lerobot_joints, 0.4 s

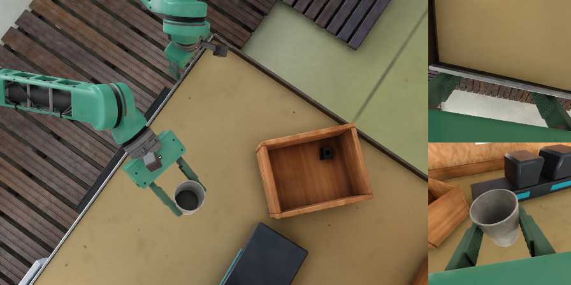R joints -21 -5 9 104 119 61 18, 595 -150 1158, 90 -24 -35, -19 -96 19, 54. L joints -15 -16 25 93 135 127 149, 380 137 973, 0 0 -100, 0 -100 0, 104. Torso joints 503. Camera 631 -144 2065, -7 13 -99, 82 57 1
{"right_j1.pos": -21.0, "right_j2.pos": -5.2, "right_j3.pos": 8.7, "right_j4.pos": 104.0, "right_j5.pos": 119.2, "right_j6.pos": 60.7, "right_j7.pos": 17.7, "right_grip.pos": 52, "left_j1.pos": -14.5, "left_j2.pos": -16.3, "left_j3.pos": 25.1, "left_j4.pos": 92.8, "left_j5.pos": 135.0, "left_j6.pos": 127.0, "left_j7.pos": 149.5, "left_grip.pos": 100, "t1.pos": 503.4}

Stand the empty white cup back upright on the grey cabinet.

{"right_j1.pos": -19.3, "right_j2.pos": -11.2, "right_j3.pos": 4.7, "right_j4.pos": 105.1, "right_j5.pos": 117.3, "right_j6.pos": 54.2, "right_j7.pos": 37.3, "right_grip.pos": 44, "left_j1.pos": -14.6, "left_j2.pos": -16.3, "left_j3.pos": 25.1, "left_j4.pos": 92.8, "left_j5.pos": 135.0, "left_j6.pos": 126.9, "left_j7.pos": 149.6, "left_grip.pos": 100, "t1.pos": 503.5}
